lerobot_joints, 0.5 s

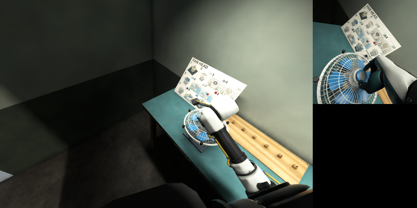R joints -2 34 127 7 -98 51, 386 -391 175, -2 0 -100, 77 -64 -2, 18, tips 16 26 124, 16 74 128, 6 43 68, -9 40 60, -21 39 55. Torso joints 430. Base. Head -15 46. Camera 68 -25 708, 67 -18 -72, -26 -97 0
{"j1.pos": -1.9, "j2.pos": 34.2, "j3.pos": 126.9, "j4.pos": 7.1, "j5.pos": -98.4, "j6.pos": 51.4, "grip.pos": 19, "thumb_x.pos": 16.0, "thumb_y.pos": 25.6, "thumb_z.pos": 123.5, "index_x.pos": 16.1, "index_y.pos": 73.9, "index_z.pos": 127.8, "middle_x.pos": 6.1, "middle_y.pos": 43.4, "middle_z.pos": 68.2, "ring_x.pos": -9.5, "ring_y.pos": 40.3, "ring_z.pos": 60.5, "little_x.pos": -20.7, "little_y.pos": 39.4, "little_z.pos": 55.0, "t1.pos": 430.0, "forward.pos": 0.0, "left.pos": 0.0, "turn_left.pos": 0.0, "pan.pos": -15.0, "tilt.pos": 45.9}

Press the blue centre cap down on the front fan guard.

{"j1.pos": 3.9, "j2.pos": 40.2, "j3.pos": 131.7, "j4.pos": 14.9, "j5.pos": -107.7, "j6.pos": 54.3, "grip.pos": 52, "thumb_x.pos": 14.9, "thumb_y.pos": 1.4, "thumb_z.pos": 123.9, "index_x.pos": 15.1, "index_y.pos": 91.3, "index_z.pos": 125.0, "middle_x.pos": 6.2, "middle_y.pos": 43.2, "middle_z.pos": 72.6, "ring_x.pos": -9.5, "ring_y.pos": 40.1, "ring_z.pos": 65.8, "little_x.pos": -20.9, "little_y.pos": 39.5, "little_z.pos": 56.4, "t1.pos": 430.4, "forward.pos": 0.0, "left.pos": -0.1, "turn_left.pos": 0.0, "pan.pos": -14.9, "tilt.pos": 46.0}
